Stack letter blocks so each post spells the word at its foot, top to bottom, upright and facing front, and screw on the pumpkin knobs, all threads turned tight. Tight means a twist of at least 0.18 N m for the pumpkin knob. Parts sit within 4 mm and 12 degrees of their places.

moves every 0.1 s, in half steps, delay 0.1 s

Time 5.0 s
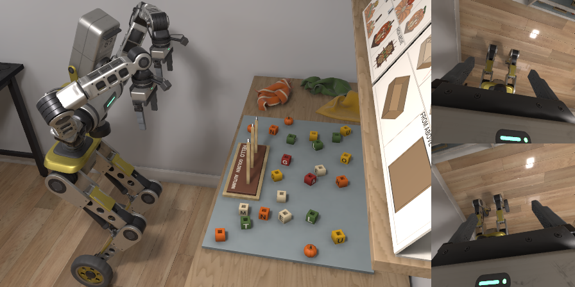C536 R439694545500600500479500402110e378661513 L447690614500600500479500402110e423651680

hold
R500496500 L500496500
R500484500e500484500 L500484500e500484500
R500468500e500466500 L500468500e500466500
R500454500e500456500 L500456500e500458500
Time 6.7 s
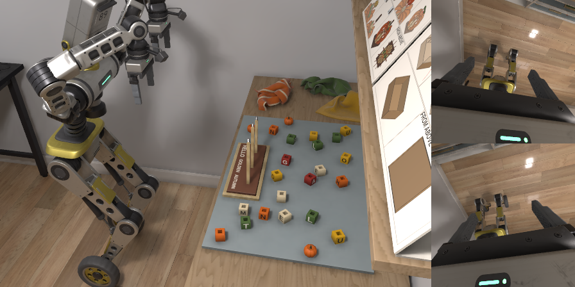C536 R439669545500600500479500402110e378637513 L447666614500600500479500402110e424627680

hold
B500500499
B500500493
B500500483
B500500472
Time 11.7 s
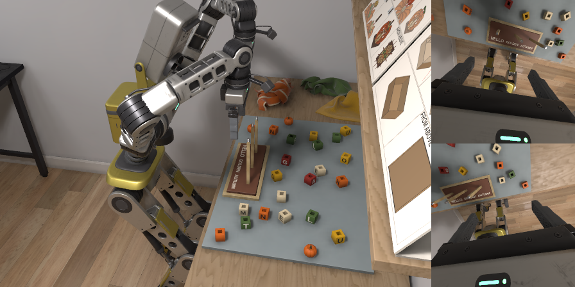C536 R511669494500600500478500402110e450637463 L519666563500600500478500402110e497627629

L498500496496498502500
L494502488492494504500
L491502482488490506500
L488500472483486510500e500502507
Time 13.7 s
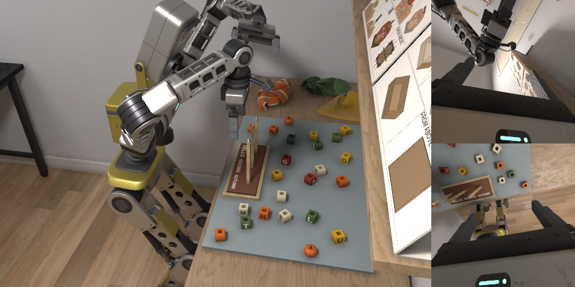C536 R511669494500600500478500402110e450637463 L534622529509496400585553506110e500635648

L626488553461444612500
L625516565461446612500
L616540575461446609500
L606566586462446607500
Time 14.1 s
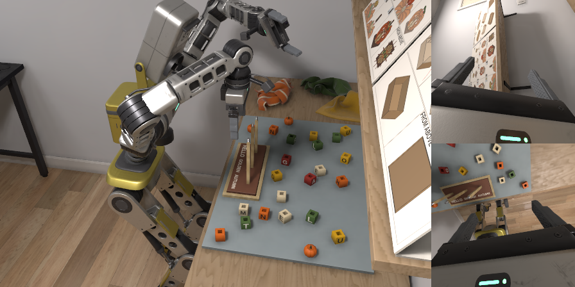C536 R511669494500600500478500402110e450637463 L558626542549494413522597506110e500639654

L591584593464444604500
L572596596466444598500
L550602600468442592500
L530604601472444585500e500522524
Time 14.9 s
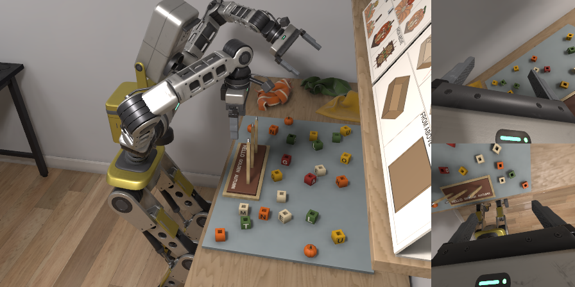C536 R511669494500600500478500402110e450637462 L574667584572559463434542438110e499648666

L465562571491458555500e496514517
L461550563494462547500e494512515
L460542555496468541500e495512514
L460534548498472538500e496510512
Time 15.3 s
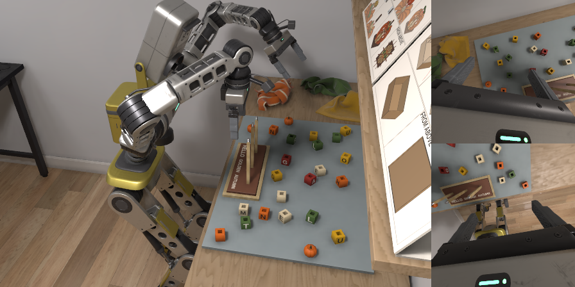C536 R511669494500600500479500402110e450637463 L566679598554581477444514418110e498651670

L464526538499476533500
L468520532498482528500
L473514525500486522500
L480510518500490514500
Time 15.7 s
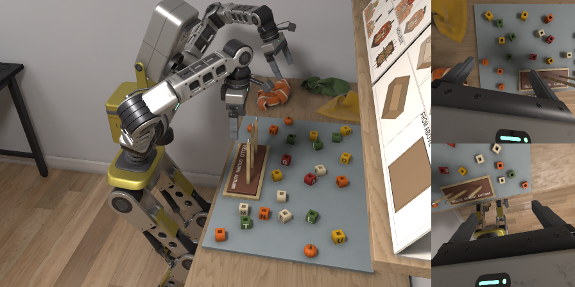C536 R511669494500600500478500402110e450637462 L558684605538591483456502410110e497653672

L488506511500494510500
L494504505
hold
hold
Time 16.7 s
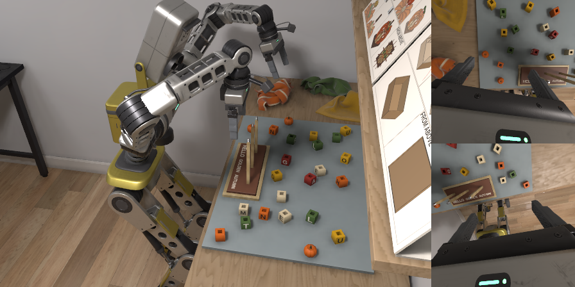C536 R511669494502600503475503403110e449637462 L557685607534593484458500409110e497653672

R494494501511516495500
R496492502515518493500e475500495
R496492502519522494500e469500493
R495490504522526493500e467502492
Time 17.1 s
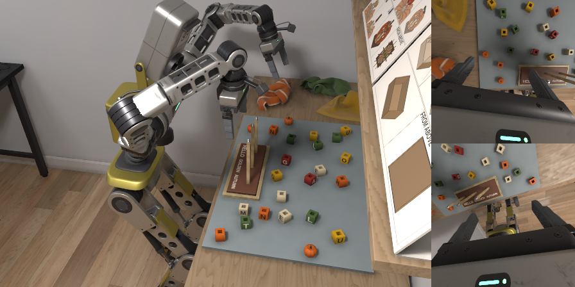C536 R510667495508599515460517410110e443637461 L557685607534593484458500409110e497653672

R495486504525528493500e464506489
R497482505528532491500e460508487
R495480507533534491500e456512486
R495476507539536493500e454516485
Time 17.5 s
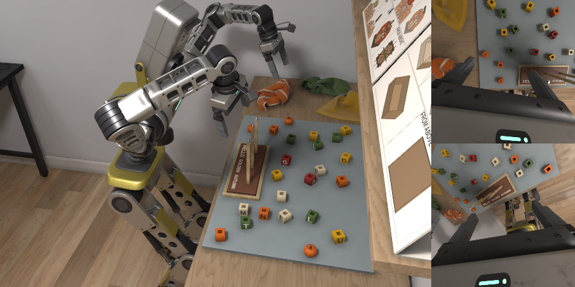C536 R509664496519593531443536426110e434639458 L557685607534593484458500409110e497653672

R497470505543538494500e453520484
R498466506548540494500e451522486
R498460506554540496500e453528484
R499454502560540498500e454532482
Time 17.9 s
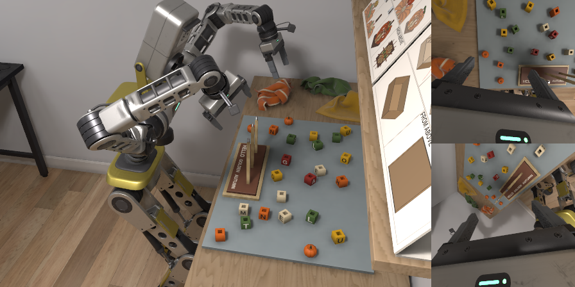C536 R508655497538572558427562471110e424644455 L557685607534593484458500409110e497653672

R499448497565538501500e454536482
R498442496570536505500e458542483
R497436491576534506500e462548481
R497432483581530510500e465552480
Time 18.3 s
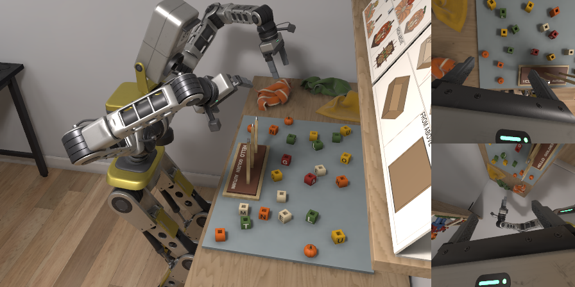C536 R508641495555535576424559528110e414653451 L557685607534593484458500409110e497653672

R498432474587524514500e472554481
R498432467592518518500e478558480
R499434463594512522500 L500500500
R500440458597504526500
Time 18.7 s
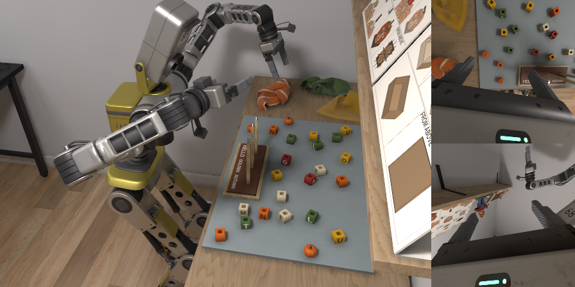C536 R507626488563488577424512564110e409666446 L557685607534593484458500409110e497653672

R506448453599498530500
R511456452598490534500e510554482
R518468454597482536500e520554482
R527480458596474540500e527550482
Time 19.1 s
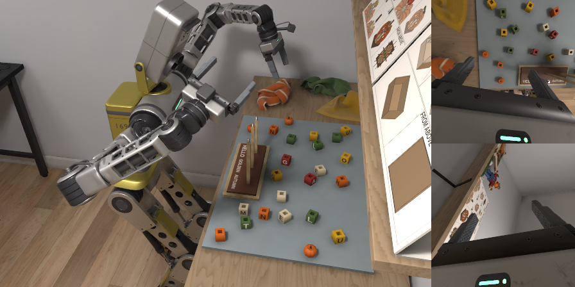C536 R509618478565455562424455547110e411678442 L557685607534593484458500409110e497653672

R536490469592468542500e536542483
R543498481587466543500e540536484
R547504491581466544500
R549506503572466543500
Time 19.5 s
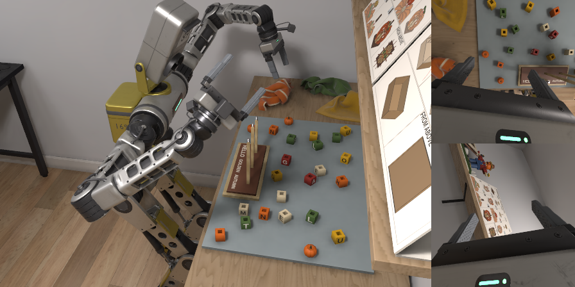C536 R520618474570442541447419476110e420687439 L557685607534593484458500409110e497653672

R551506514562468541500e550512491 Le500500500
R547504523553472537500e549502495
R548500536550472540500e553492498
R545502541537478538500e547484499 Le500500500
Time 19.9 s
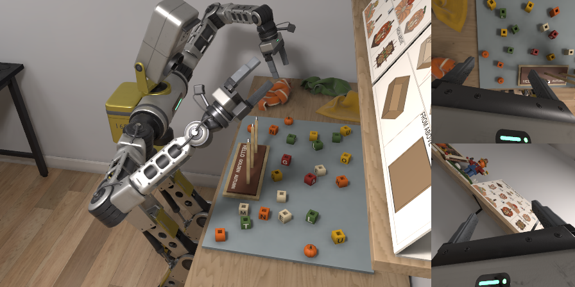C536 R529618479577447536476424440110e431688437 L557685607534593484458500409110e497653672

R535500541528482534500e540480501
R529498547523484533500e539474503
R525500552519488533500e535466505
R521504554516490533500e529458508
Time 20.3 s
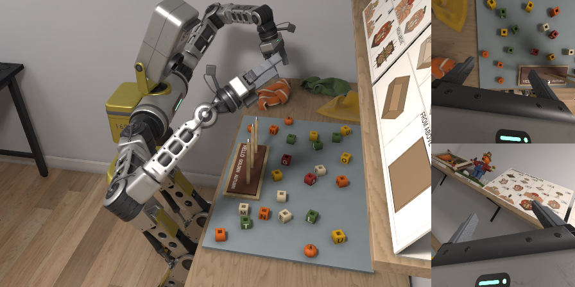C536 R537619491586464537505436424110e440682438 L557685607534593484458500409110e497653672

R517508556513490534500e526460508
R514512554510494534500e525460510
R513522548507498536500e518454513
R513532541506500541500e511450515
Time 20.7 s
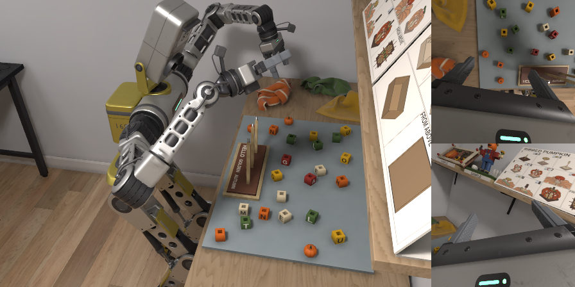C536 R540622501591482538523445420110e445672440 L557685607534593484458500409110e497653672

R517550529509506547500e510452517
R521576512509514557500e507454517
R521596490510520563500e503458517
R515606474512524564500e501464516
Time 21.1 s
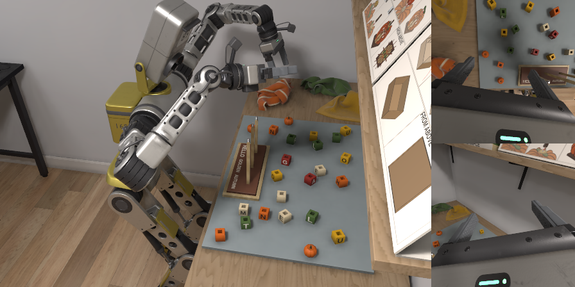C536 R544638504594519530535464414110e447662444 L557685607534593484458500409110e497653672

R505608465512528564500e503470514
R494606459509528560500e505480511
R485598458507528556500e503484509
R477590460507526553500e503484509
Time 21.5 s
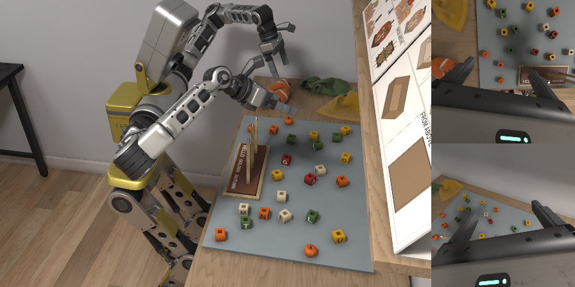C536 R543663494577562512525488404110e447657446 L557685607534593484458500409110e497653672

R471578465506524548500e504486508
R468568468506524543500e504490505
R467558470504522539500e503490507
R469548474502518536500e503490507
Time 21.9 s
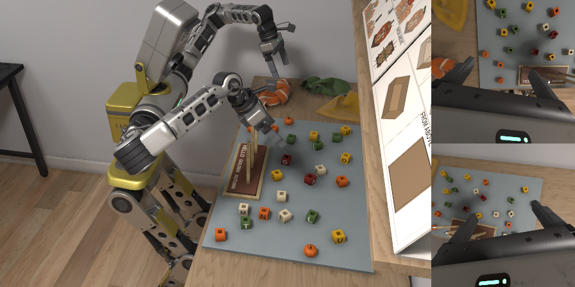C536 R537677488557582505512497401110e448655448 L557685607534593484458500409110e497653672

R470538479502516528500e502492504
R473530483501514523500e501494503
R478522487501510520500
R485516490500508514500
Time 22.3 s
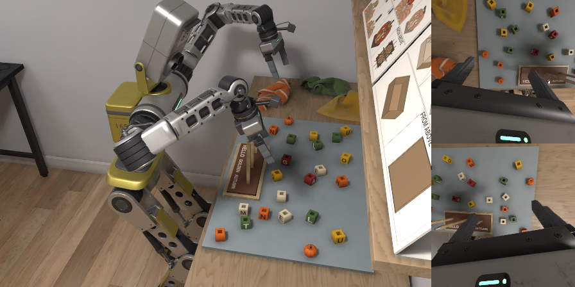C536 R531684484541591501502500400110e448654449 L557685607534593484458500409110e497653672

R490510493500504507500
R494504498499502504500
hold
R502500501500500500500
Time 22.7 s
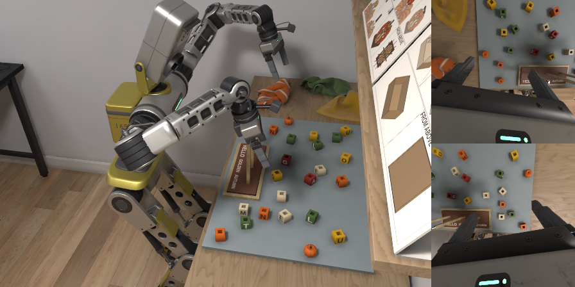C536 R529685483537593499499500400110e448653449 L557685607534593484458500409110e497653672

hold
hold
R500500500 L500504500498508499460
L500510500498518496460
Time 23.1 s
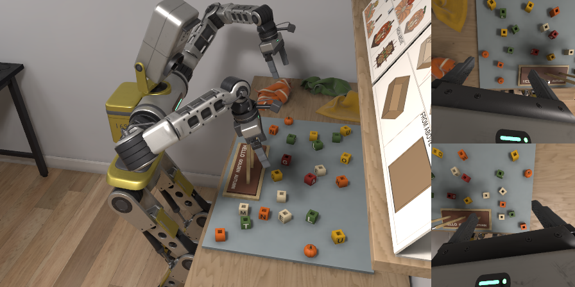C536 R529685483537593500499500400110e448653449 L557685607534592483456500410108e497654673

L499522502498528496460
L499530502496534495470
L499536502496534495500
L497538501496534495500
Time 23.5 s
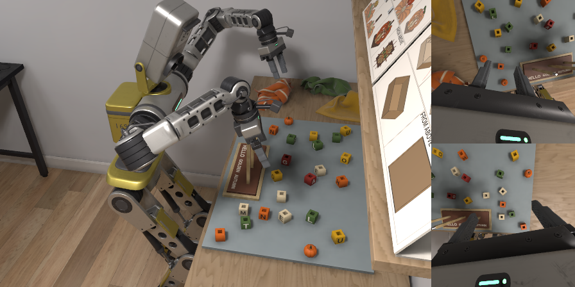C536 R529685483537593500499500400110e448654449 L556691607532591473436500423047e496661677

L497538501495536497500
L497538501495536497500
L500538500493534495500
L499538502492534497500
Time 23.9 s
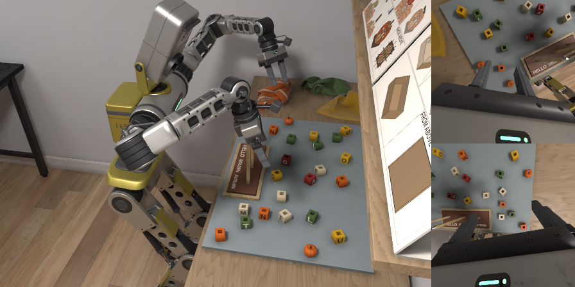C536 R529685483538593500499500400110e448654449 L556700607526588461418500443047e496669681

L497538501494536498500
L497536501495536497500
L497536501495534497500e495512507
L498538503492534497500
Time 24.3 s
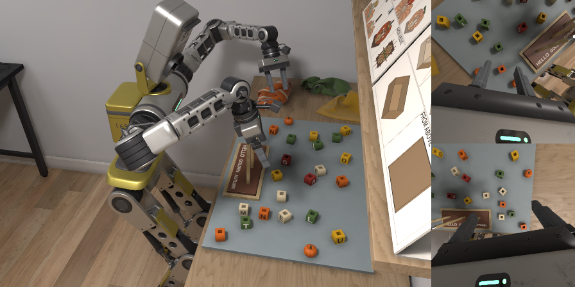C536 R529685483538593500499500400110e448654449 L555709607515586450404499470047e495674683

L498538503494536498500
L497538501494536498500
L496538499493536500500
L497538501493534500500
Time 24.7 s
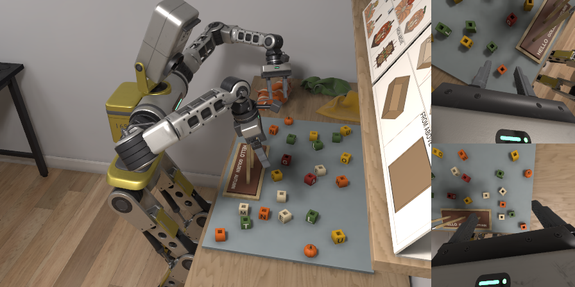C536 R529685483538593500499500400110e448653449 L555717608502583444400499494047e497677683

L499538502494534501500
L498538503494536501500
L496538502493536500500
L496536502493536500500
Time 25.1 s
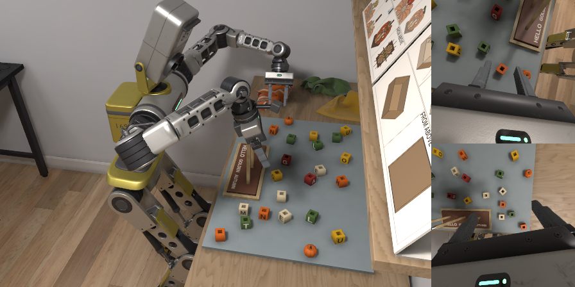C536 R529685483538593500499500400110e448653449 L554726608486580441402499522047e502679680

L498538503494534501500
L498540503494534501500e526506479
L498538503494528501500e523506482
L498532503497520501500e517506485
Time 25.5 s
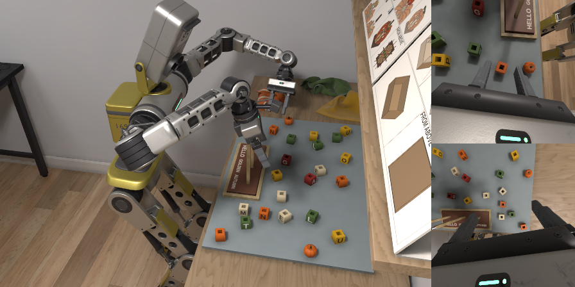C536 R529685483537593500499500400110e448654449 L554735609470577443411500546047e508681676

L499520502
L500506500500504500500
L500500500
hold
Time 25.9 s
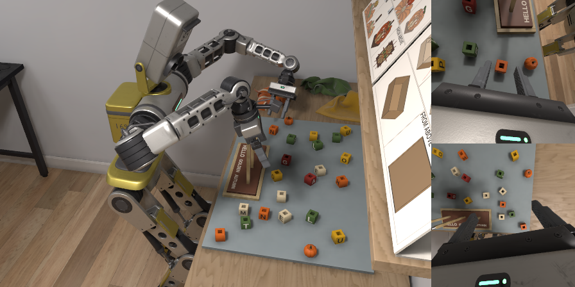C536 R529685483538593500499500400110e448654449 L553737609468577444413500550047e509682675

L498504499
L494520491500502500500
L489536480500504500500
L489542480500504500500
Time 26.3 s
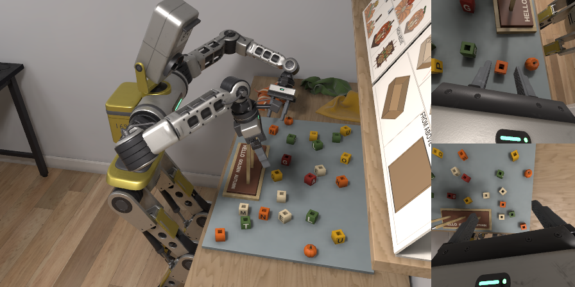C536 R529685483538593500499500400110e448654449 L552741607467577445414500551047e510683674

L492540487500504500500
L494536491
L497530493e507502493
L499518497e502496497
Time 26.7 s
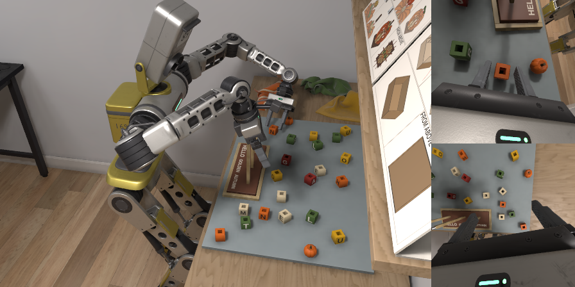C536 R529685483537593500499500400110e448654449 L551749604466577445415500553047e512685672

L500504500
hold
L500500500500500500460
L500500500500500500460
L500500500500500500464
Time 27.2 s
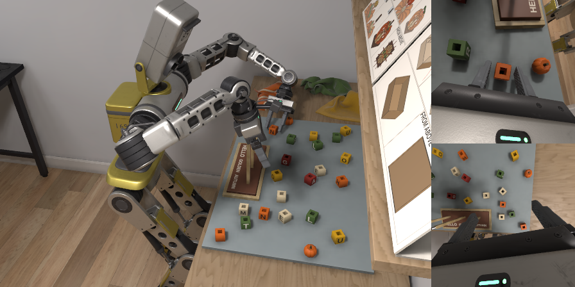C536 R529685483537593500499500400110e448653449 L551750604466577445415500552029e512685672

hold
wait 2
L498474496500496500500
L495446489500490500500
L492434477500480500500
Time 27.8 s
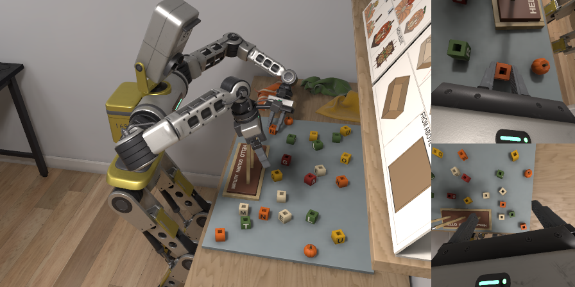C536 R529685483537593500499500400110e448653449 L550744603468577444413500549029e510683674

L488434465500470500500
L486436461500466500500
L484438460498464499500
L484442460500464500500e474478516
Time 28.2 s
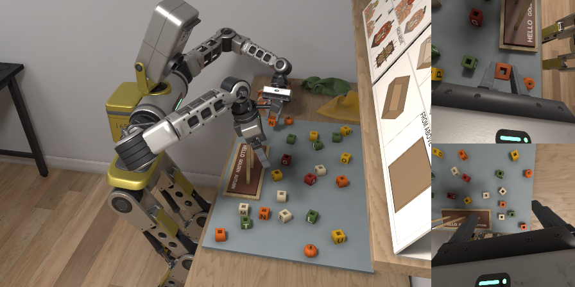C536 R529685483537593500499500400110e448653449 L547730595484577438403500526029e504680679

L486442461499464502500e483476507
L486442461499464502500e484476506
L486442461500464500500e489476502
L486442461500466500500e492470497
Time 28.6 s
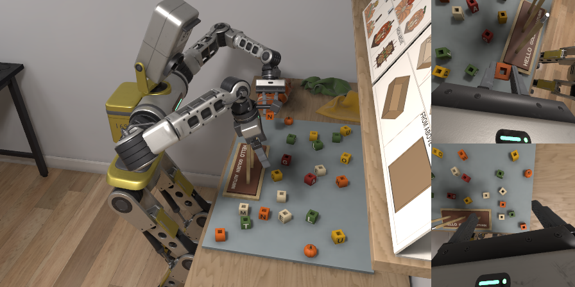C536 R529685483537593500499500400110e448654449 L544717586501577436400500498029e500674680

L486444461499466502500e496462492
L485446463499464502500
L485448463500464500500
L486460461500464500500
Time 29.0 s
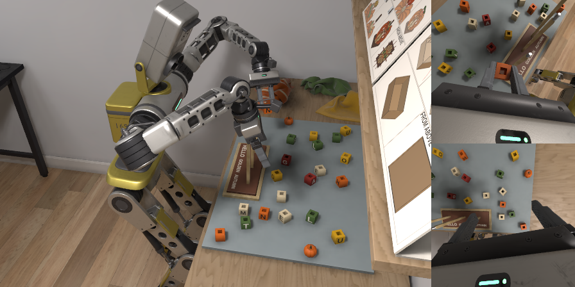C536 R529685483537593500499500400110e448653449 L540704578518577439404500472029e500665677

L486470461499464502500
L486480461499464502500e500438461
L486486461499464502500
L486486464500464500500
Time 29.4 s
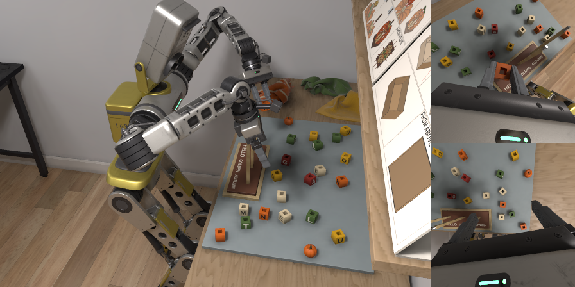C536 R529685483537593500499500400110e448653449 L538700570532577445413500450029e500652669

L486486464500464500500e501442442
L485488463499464502500e506450439
L485488463497464501500e501450432
L485486463498464499500
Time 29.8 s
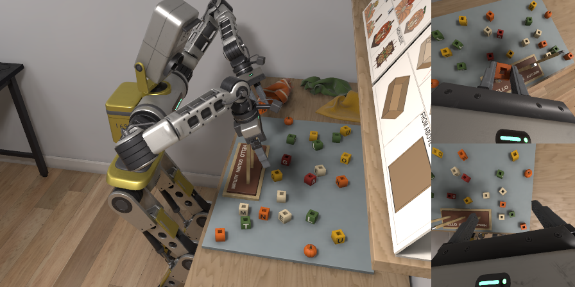C536 R529685483537593500499500400110e448653449 L534697562546577455430500428029e500639655

L485486463500464500500
L485490463499464502500e494462421
L485492463499464502500e502474421
L485494465500464500500e495476419
